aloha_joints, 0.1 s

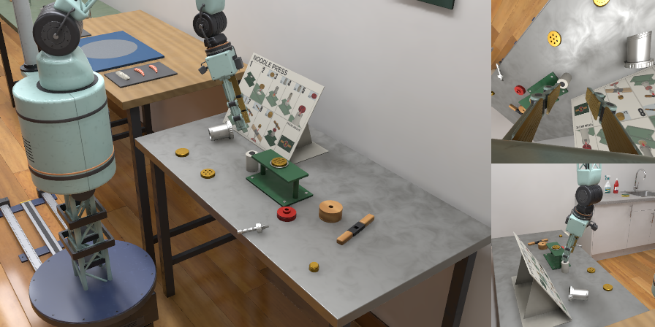R joints 25 41 142 41 -24 -24, 503 -321 159, 12 -35 -93, 67 72 -18, 71. Torso joints 232. Camera -496 -1828 1030, 48 72 -50, 83 -56 -1
[0.437, 0.708, 2.486, 0.712, -0.420, -0.418, 0.40, 0.232]

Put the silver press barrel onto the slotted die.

[0.311, 0.714, 2.502, 0.892, -0.431, -0.535, 0.40, 0.232]
